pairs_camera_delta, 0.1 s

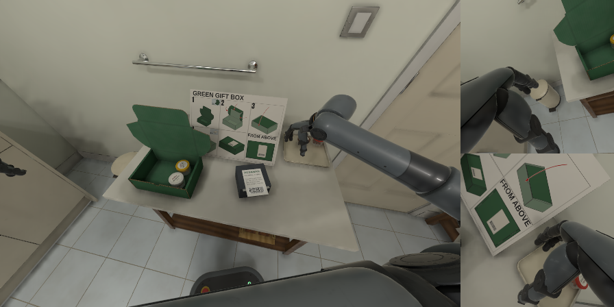R 267 -34 629, 7 75 66, -25 -63 74, 82, tips 16 -3 124, 28 96 125, 6 96 125, -13 40 67. L -526 89 338, 0 67 74, 14 74 -66, 96, tips 17 13 122, 29 -106 123, 6 -107 125, -13 -40 67. Base. Head -8 48. Camera 578, 0 -67 -74

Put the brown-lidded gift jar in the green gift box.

R: position x=+43 y=-19 z=+29 rotation rx=+2.0 ry=+2.4 rz=+1.9 grip=-1 thumb thumb_x=+0 thumb_y=+0 thumb_z=+0 index index_x=+0 index_y=+0 index_z=+0 middle middle_x=+0 middle_y=+0 middle_z=+0 ring ring_x=+0 ring_y=+0 ring_z=+0 | L: position x=+0 y=+0 z=+0 thumb thumb_x=+0 thumb_y=+0 thumb_z=+0 ring ring_x=+0 ring_y=+0 ring_z=+0 | base forward=+0 left=+0 turn_left=+0.0
